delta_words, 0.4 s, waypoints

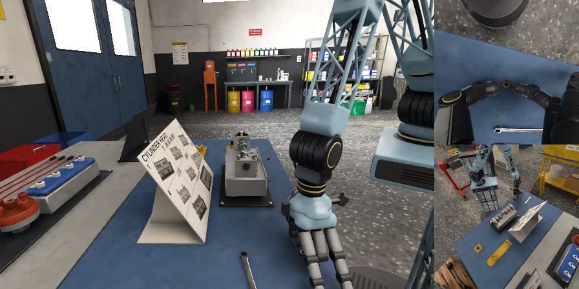R 206 453 449, 0 100 0, 14 0 -99, 24, tips 0 -25 158, 30 124 157, 0 23 160, -30 124 157. Base. Camera 465, -1 33 94, 100 3 0

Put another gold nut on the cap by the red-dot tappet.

R down 8 ccw 1 open 1t500500500i500499500m500500500r500500500 B500500500
